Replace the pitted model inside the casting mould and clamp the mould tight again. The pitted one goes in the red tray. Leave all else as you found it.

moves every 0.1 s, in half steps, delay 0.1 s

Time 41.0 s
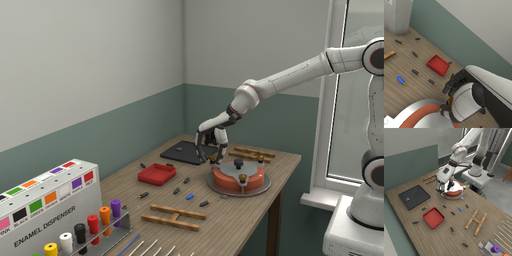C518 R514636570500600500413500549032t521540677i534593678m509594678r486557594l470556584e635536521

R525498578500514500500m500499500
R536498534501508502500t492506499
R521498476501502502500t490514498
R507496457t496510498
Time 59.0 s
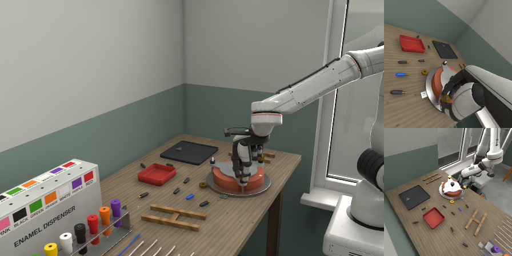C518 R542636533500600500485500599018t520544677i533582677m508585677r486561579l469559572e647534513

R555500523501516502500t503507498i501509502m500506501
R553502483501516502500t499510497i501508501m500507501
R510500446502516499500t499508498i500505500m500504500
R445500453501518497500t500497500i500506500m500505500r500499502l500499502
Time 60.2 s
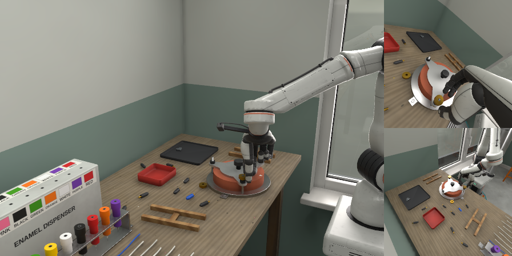C518 R548636532499600500521500598033t521539677i533593678m509593678r486557590l469555583e640535512

R406500513499516498500t501500500r500500503
R454502543497514499500i500493498
R526502552498514501500
R576498523499516503500r500500501
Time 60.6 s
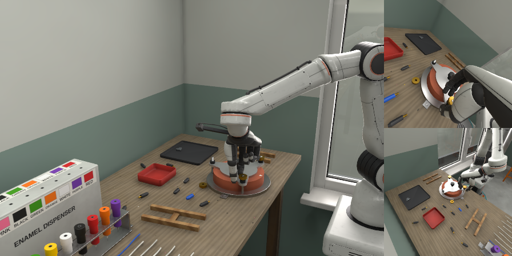C518 R537636536501600500532499595032t521540676i533593678m509593678r486557593l470556584e629537512

R580496483499516503500
R542500450502516499500t491508499
R485500446502516499500t493512498
R428500484499516498500t498503499
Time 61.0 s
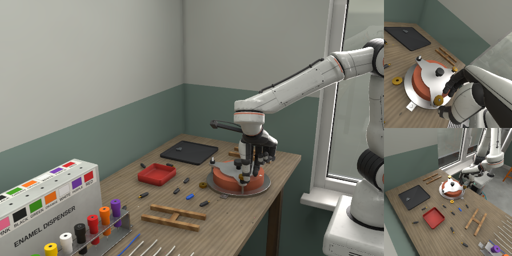C518 R547635531499600500543500590033t521539677i534592678m509593678r486557594l470556584e633536511

R411502534498516497500t501500500
R464502553497514499500
R535502544498514501500
R580496506499514503500
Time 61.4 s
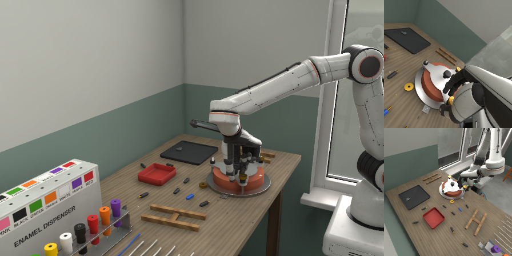C518 R538636537501600500553500585032t522540677i534593678m509593678r486557594l470556584e624538512

R573496466501514502500
R528500442502516499500t490509498
R472500449501516497500t492513497
R428500500498516497500t498504499
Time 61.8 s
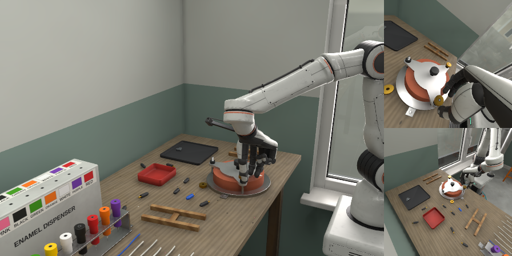C518 R548635531498600500561501579034t522538677i534593678m509593678r486557594l470556584e629537512

R422502553499516498500t501500500
R478502562498514501500
R545502534498512501500
R577498489499514503500
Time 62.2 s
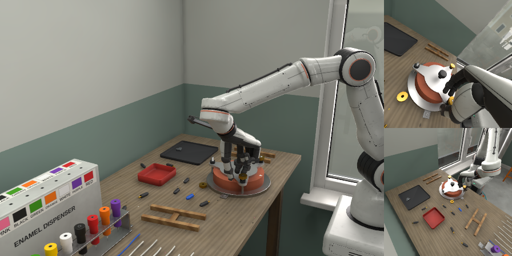C518 R539636538501600500571500570031t521541676i534593678m509593678r486557594l470556584e619540513

R562496452501516502500
R516500437501516497500t490508499
R464500454501514497500t491513498
R428500516499514498500t498504499
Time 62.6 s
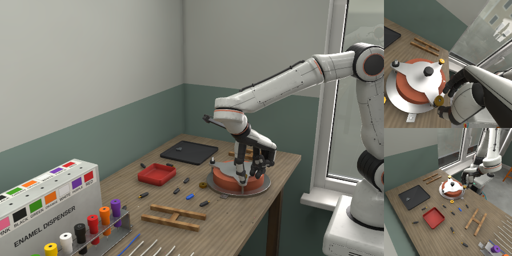C518 R546635529499600500578500562033t521539677i534593678m509593678r486557594l470556584e619540511

R435502571497516499500t501500500
R492502565498516501500
R552502525499514503500m500493498
R573496471501514502500
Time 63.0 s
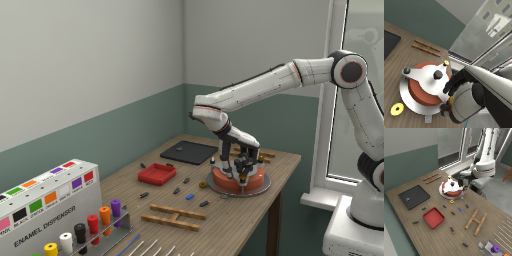C518 R540636539501600500585500552032t521540676i534593678m509593678r486557594l470556584e615541515

R552494442501514502500
R505498460t490509498
R465498504t492514497m500501500
R462500518t497509498
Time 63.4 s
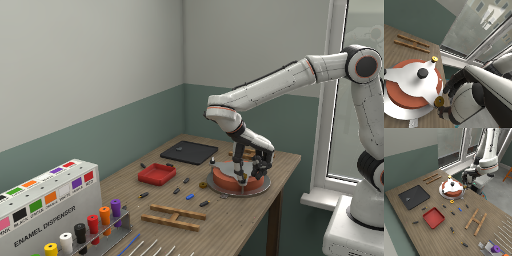C518 R546635532499600501589501546034t520538677i534593678m509593677r486557594l470556584e616541513

R486500508t499505499
R499498503500500500500t502499501
hold
Rt503497501
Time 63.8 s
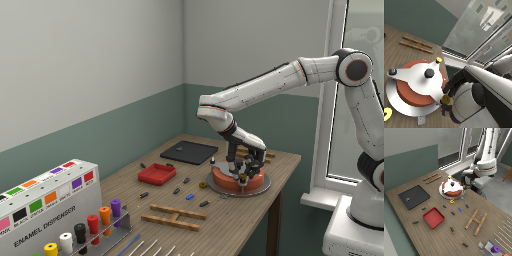C518 R542635534500600500589500546030t520542676i534593678m509594678r486557594l470556584e614542514

R502498499
hold
hold
R515500521
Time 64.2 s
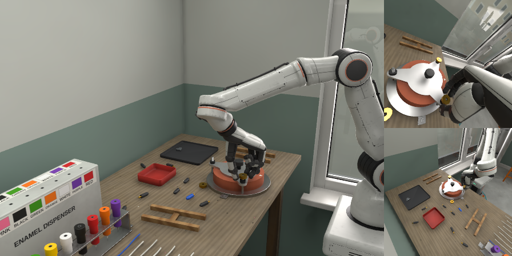C518 R542635533500600500589500546032t522540677i534593678m509594678r486557594l470556584e614542514

R526500533
R536498498t500501500
R535498449t500507499
R500500440t496513498
